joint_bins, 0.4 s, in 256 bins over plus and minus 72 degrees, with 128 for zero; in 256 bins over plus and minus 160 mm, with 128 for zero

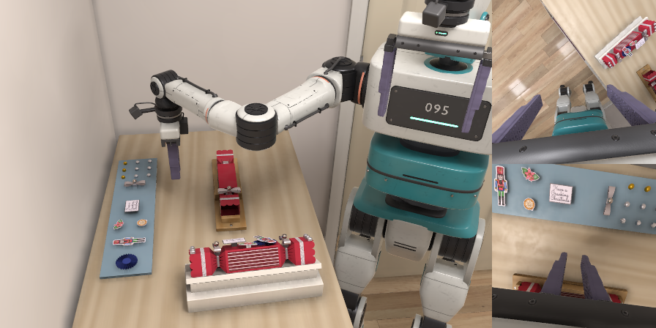R joints 89 15 90 98 -89 -91 -53, 248 -621 93, 0 1 -100, -86 -51 0, 28. L joints 149 0 -109 60 149 -106 59, 372 -13 459, 0 0 -100, 0 -100 0, 128. Torso joints 380. Base. Camera 1179 25 856, -76 -35 -55, -42 91 0

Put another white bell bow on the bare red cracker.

124 156 131 84 131 131 143 56 128 128 128 128 128 128 128 255 128 128 128 128
